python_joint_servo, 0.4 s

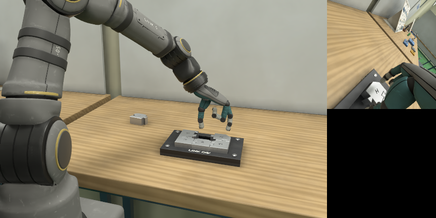R joints -16 20 -41 105 -28 44 82, 451 -233 60, 2 0 -100, 9 -100 0, 38, tips 12 5 105, 13 74 105, 6 37 53. Torso joints 477. Base. Camera -273 -325 341, 90 29 -31, 31 -95 0
arm.servo_j([-0.280, 0.356, -0.718, 1.835, -0.480, 0.775, 1.423])
arm.gripper.move(0.038)
arm.move_thumb(0.012, 0.005, 0.105)
arm.move_index(0.013, 0.074, 0.105)
arm.move_middle(0.006, 0.037, 0.053)
torso.move(0.477)
base.move(0.000, 0.000, 0.000)

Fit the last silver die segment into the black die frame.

arm.servo_j([-0.407, 0.194, -0.575, 1.932, -0.553, 0.617, 1.144])
arm.gripper.move(0.039)
arm.move_thumb(0.012, 0.004, 0.105)
arm.move_index(0.013, 0.075, 0.105)
arm.move_middle(0.006, 0.037, 0.060)
